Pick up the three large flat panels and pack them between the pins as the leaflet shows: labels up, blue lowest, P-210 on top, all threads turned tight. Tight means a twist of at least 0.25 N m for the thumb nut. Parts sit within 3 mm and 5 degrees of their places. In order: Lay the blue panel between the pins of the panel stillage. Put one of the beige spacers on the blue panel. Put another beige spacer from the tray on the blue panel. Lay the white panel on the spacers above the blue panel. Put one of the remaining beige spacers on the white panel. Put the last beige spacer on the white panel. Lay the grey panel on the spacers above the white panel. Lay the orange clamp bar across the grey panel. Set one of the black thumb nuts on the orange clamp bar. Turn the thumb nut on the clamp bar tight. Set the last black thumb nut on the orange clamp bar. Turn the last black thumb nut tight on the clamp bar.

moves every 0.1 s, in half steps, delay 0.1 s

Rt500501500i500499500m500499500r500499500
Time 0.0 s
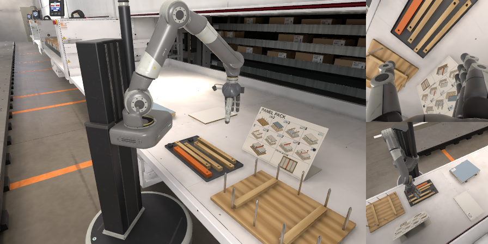C523 R562619558500600500532500595152t500408676i530590678m500590678r470590678e490494518

R500472500t500509500i500491500m500491500r500491500
R500430500t500512500i500488500m500488500r500488500
R498430500t500510499i500489499m500489499r500489499
R498468500t500508499i500490499m500490499r500490499
R502496500t500507500i500489500m500489500r500489500
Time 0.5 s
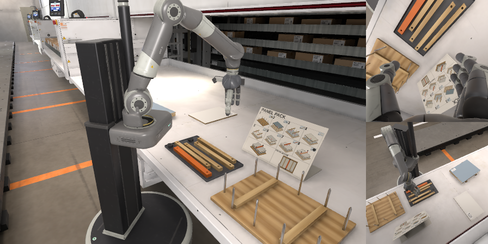C523 R561607558501600500531499595133t500420676i530576678m500576678r470576678e485492517

Rt500507500i500488500m500488500r500488500
Rt500507500i500488500m500488500r500488500
Rt500507499i500488500m500488500r500488500
Rt500508499i500488500m500488500r500488500
R500500500500502500500t500509500i500488500m500488500r500488500
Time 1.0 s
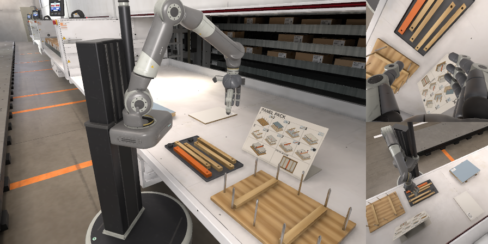C523 R561608558500600500532500595105t500430676i530558678m500558678r470558678e485492517

R498502502502506502500t500510500i500488500m500488500r500488500
R497504507505512503500t500511500i500488500m500488500r500488500
R498506509505518503500t500511500i500488500m500488500r500488500
R497508513507526505500t500511500i500488500m500488500r500488500
R497510517510534508500t500510500i500488500m500488500r500488500
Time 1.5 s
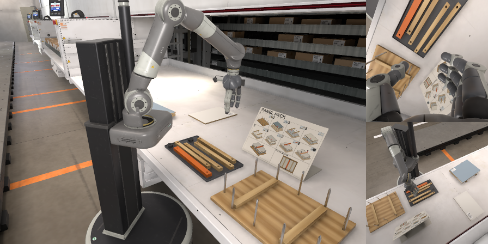C523 R561609560498600503542498591073t500444676i530540678m500540678r470540678e486492517

R498512521512540510500t500512500i500488500m500488500r500488500
R497514523513546512500t500512500i500488500m500488500r500488500e512506508
R498514527513552514500t500512500i500490500m500490500r500490500e510506510
R500512531516556515500t500512500i500495500m500495500r500495500e514508507
R504512530516562517500t500512500i500496500m500496500r500496500e515508505
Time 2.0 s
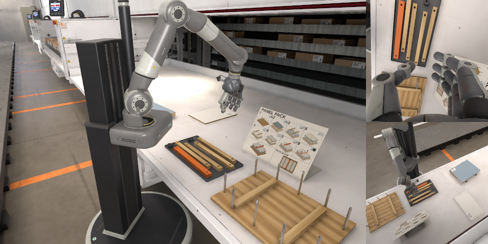C523 R560612567492598517577496564039t500460676i530523678m500523678r470523678e489494518

R509512531515566521500t500513500i500498500m500498500r500498500e518510506
R511510532515568523500t500509500i500499500m500499500r500499500e518510506
R517508533515570523500t500504498i500497499m500497499r500497499e518510506
R519508531516572525500t500502500i500499500m500499500r500499500e518510506
R523508530516574527500t500503500i500499500m500499500r500499500e518512506
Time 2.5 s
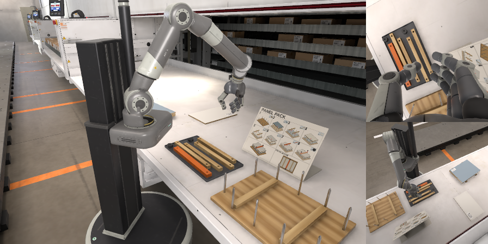C523 R564615576489592537599510504023t500473675i530520678m500520678r470520678e494497521

R529506529515574530500t500508498i500497499m500497499r500497499e518512508
R532504526515572532500t500501500i500501500m500501500r500501500e518512508
R536504523515570532500t500501500e516512509
R537504519515568530500e514512507
R538502516515566530500t500500501e514510507
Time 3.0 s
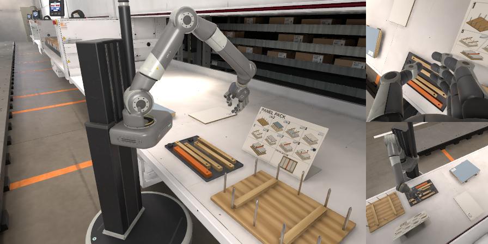C523 R572616584494584555573541445019t500477675i530520678m500520678r470520678e499500523

R539502512515562530500e514510507
R539502508514558528500e512510508
R536502507514552526500e511510506
R535502503513548524500e509508506
R531502502513542522500e509508506
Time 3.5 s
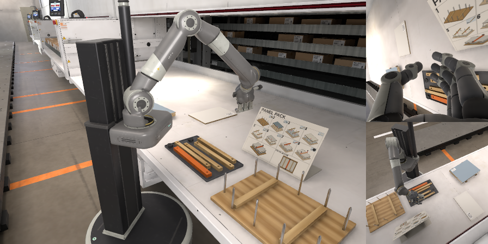C523 R583617587506576565520563425020t500477676i530520678m500520678r470520678e503503526

R527502500512536518500e507506505
R524500499509530514500
R520500498506524511500
R514500499506516507500
R506500499503510505500
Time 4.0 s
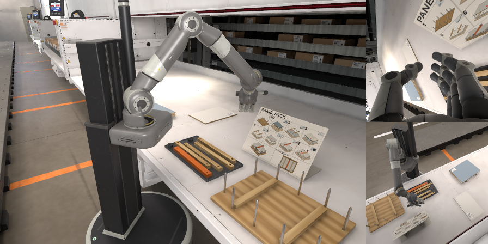C523 R590617587514571569489570430020t500477676i530520678m500520678r470520678e505505527

hold
R500500500
hold
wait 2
B494500500
B482500500
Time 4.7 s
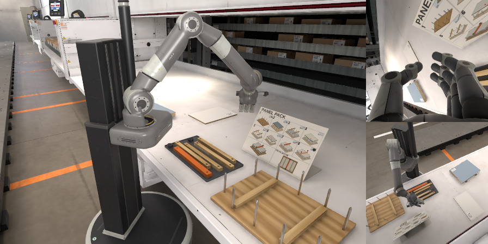C523 R591617587515571569485571431020t500477676i530520678m500520678r470520678e505505527

B467500500
B455500500
B448500500
B446500500
B450500500
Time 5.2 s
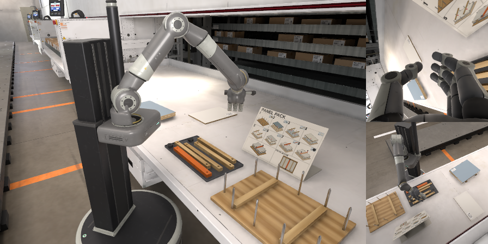C523 R573617593515571569485571431020t500477676i530520678m500520678r470520678e487505533

B460500500
B473500501
B488500500
B494500494
B489500482
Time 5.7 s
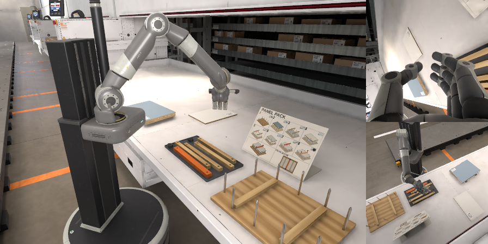C523 R555617599515571569485570431020t500477676i530520678m500520678r470520678e469505539

B480501469
R498496498 B472501458
B465502449
R500500498 B459502439
B454503433
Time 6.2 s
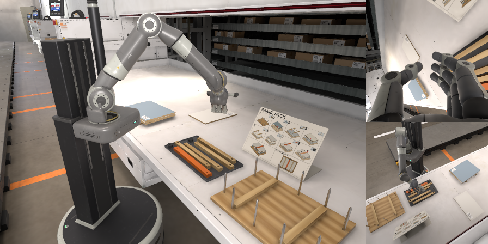C523 R553617583523571566476570433020t500477676i530520678m500520678r470520678e460505534

B451503428
R500498498 B450503426
B449504425
B450504426
R500500500 B453503432
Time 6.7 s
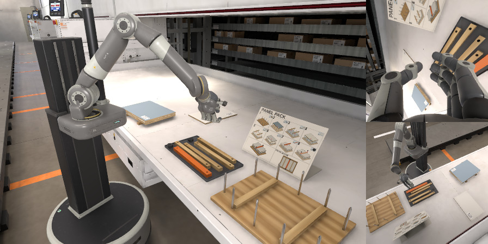C523 R539617549541571558459571442020t500477676i530520678m500520678r470520678e437505529

B457503438
B462502445
B469502455
R501500504 B477501465
B485501478
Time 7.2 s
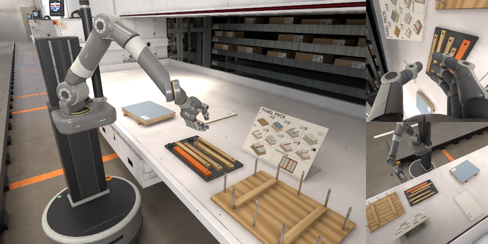C523 R521617526553571547447571453020t500477676i530520678m500520678r470520678e417505529

B493501490
R502502502
hold
hold
R498498500
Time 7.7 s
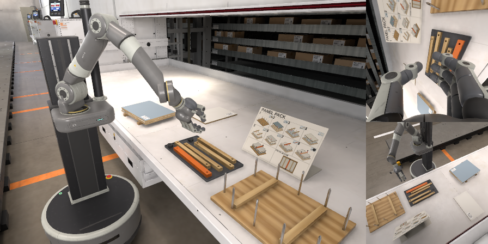C523 R518617523555571545445571455020t500477676i530520678m500520678r470520678e414505530

hold
hold
hold
B499500500
B496500500
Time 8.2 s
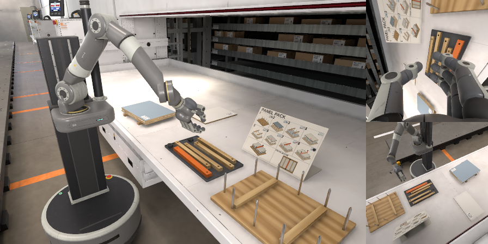C523 R518617523555571544445571455020t500477676i530520678m500520678r470520678e413505530

B492500500
B487500501
B481500502
B476500503
B471500503
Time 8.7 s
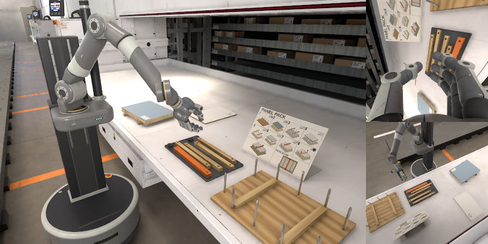C523 R515617527555571544445571456020t500477676i530520678m500520678r470520678e410505534

B467500503
B463500503
B459499503
B454499502
B450499500
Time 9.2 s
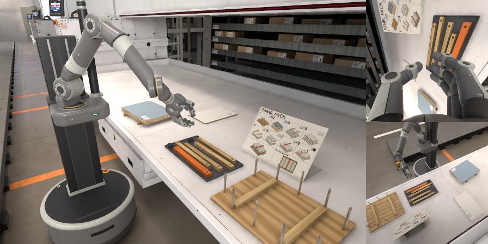C523 R505617543555571544445571455020t500477676i530520678m500520678r470520678e400505550

B446500499
B443500499
B440500500
B437499500
B435500499
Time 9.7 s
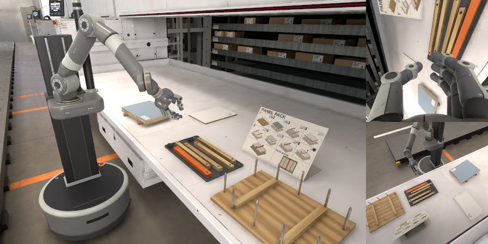C523 R488617568555571544445571456020t500477676i530520678m500520678r470520678e384505576

B433500497
B431500498
B429500499
B428500499
B426500499
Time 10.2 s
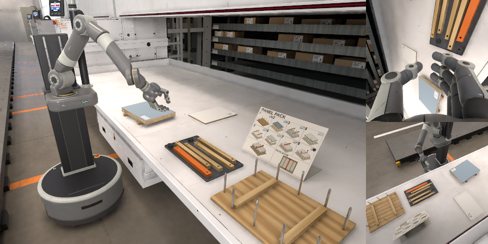C523 R468617599555571544445571456020t500477676i530520678m500520678r470520678e364505607

B426500499
B426500499
B427500499
B427500498
B428500498
